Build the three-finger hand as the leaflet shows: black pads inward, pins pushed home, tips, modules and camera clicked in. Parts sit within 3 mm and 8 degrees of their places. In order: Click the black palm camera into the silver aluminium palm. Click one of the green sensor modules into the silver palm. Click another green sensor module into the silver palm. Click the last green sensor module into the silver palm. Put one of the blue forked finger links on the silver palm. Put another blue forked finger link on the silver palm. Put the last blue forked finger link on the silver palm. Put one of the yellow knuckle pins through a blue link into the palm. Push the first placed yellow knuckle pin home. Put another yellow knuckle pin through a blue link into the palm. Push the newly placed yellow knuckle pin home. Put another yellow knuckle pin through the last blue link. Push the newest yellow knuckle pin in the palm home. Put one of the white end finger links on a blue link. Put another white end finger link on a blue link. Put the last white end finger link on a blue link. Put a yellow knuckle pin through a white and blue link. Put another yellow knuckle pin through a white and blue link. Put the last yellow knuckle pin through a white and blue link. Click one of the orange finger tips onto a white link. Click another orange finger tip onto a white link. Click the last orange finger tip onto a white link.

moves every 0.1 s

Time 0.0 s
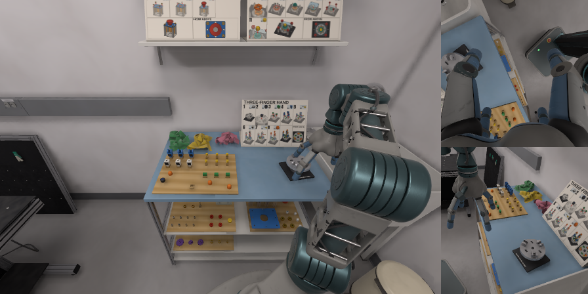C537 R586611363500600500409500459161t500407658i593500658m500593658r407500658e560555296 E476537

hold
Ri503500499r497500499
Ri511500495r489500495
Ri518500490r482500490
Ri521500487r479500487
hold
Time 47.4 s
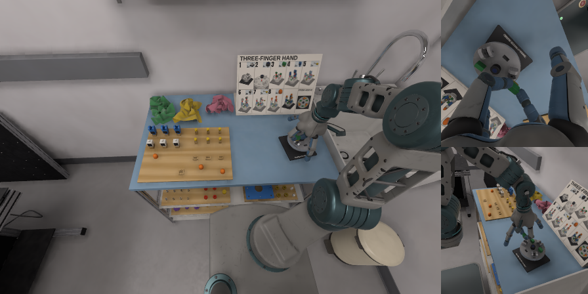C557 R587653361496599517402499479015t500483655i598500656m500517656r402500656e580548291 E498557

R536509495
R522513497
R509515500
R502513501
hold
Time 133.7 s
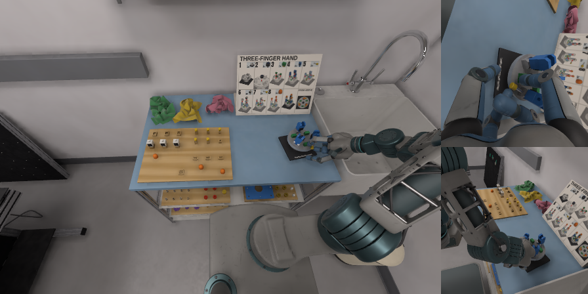C557 R604663356456577546539471587006t500452664i527500656m500476598r481500658e610559291 E498557

Rt500513496i511500501
Rt500510496i510500501
Rt500510495
Rt500517497i506500500r493500499
Rt500514498i504500500
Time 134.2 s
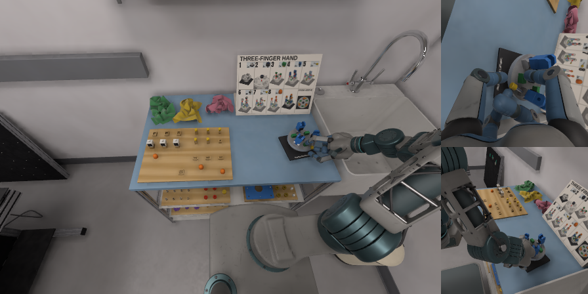C557 R604663356456577546539471587000t500472658i539500657m500476598r480500657e610559291 E498557

Rr493500499
Rr493500499
Rr492500500
Rr491500500
Rr489500501
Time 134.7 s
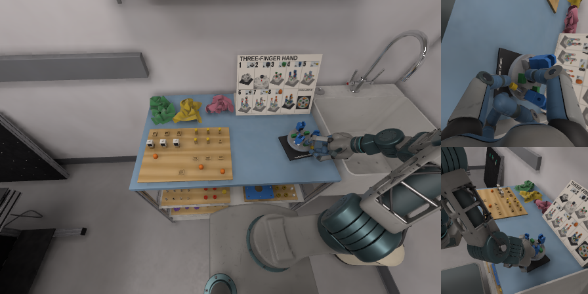C557 R604663356456577546539471587000t500478658i541500657m500476598r468500657e610559291 E498557

Rr489500501
hold
hold
R500498503
R501497507
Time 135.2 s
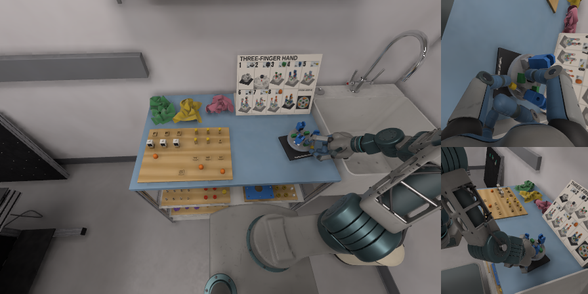C557 R604663357456577546540471587000t500478658i541500657m500476598r459500658e610559291 E498557

R502497509
R503497509
R503498509
R503499510t500502499
R503500511t500506498
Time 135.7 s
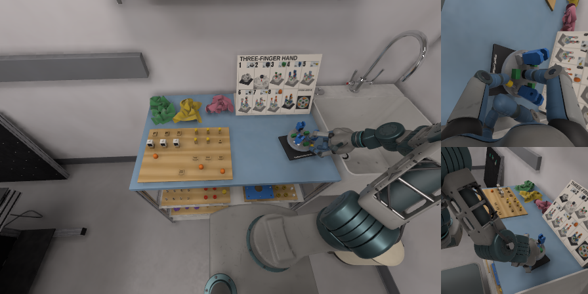C557 R606661361455577545539472588000t500472659i541500657m500476598r459500658e611560294 E498557

R503501512t500512496
R503501511t500518493
Rt500507497
Rt500502499
Rt500499501
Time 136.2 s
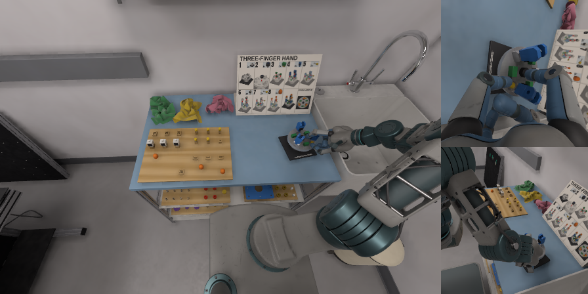C557 R606662363456577545539471587000t500480656i541500657m500476598r459500658e611560295 E498557

Rt500497502
R500497498t500496502
R500491493t500496501
R499484490
R499477493t500501499
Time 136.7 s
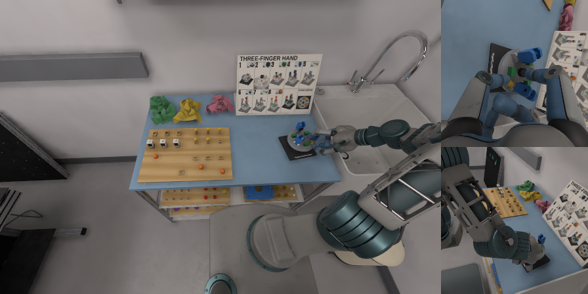C557 R606657360456577546540471587000t500475659i541500657m500476598r459500658e609558292 E498557

R500477497
R500481500t500503499
R500488500
hold
hold
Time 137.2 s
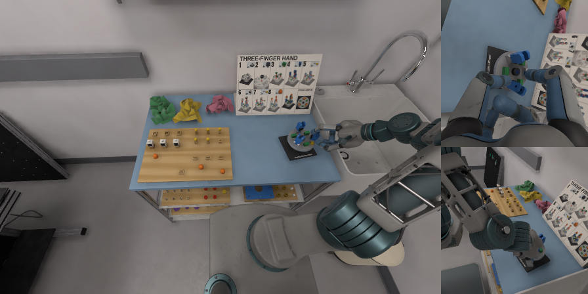C557 R606650360456577546540471587000t500478657i541500657m500476598r459500658e605555288 E498557

hold
Rt500489500i493500502r507500502
hold
Rt500491500
Ri492500501r509500500
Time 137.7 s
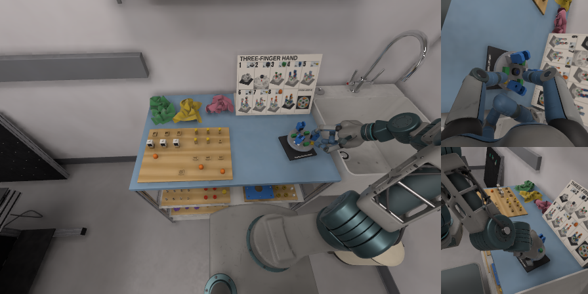C557 R606650360456577546539471587000t500468657i535500659m500476598r465500659e606555289 E498557

Ri491500500r510500499
Ri490500499r511500499
Ri489500498r510500498
hold
Rr504500499
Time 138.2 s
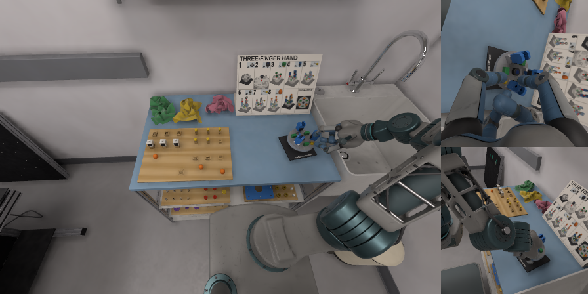C557 R606650360456577546539471587000t500467658i521500658m500476598r479500658e606555289 E498557

hold
hold
R492495496500499500500
R482490491499497499500
R468488487497491495500
R456489486496484491500
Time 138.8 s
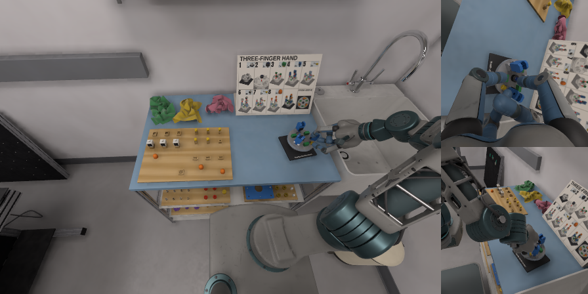C557 R599647357456579542534471590000t500467658i520500657m500476598r480500657e599552286 E498557

R449492490495475487500
R448494493495469484500
R448497496495465483500
R448499498497464482500
R449501500499464481500
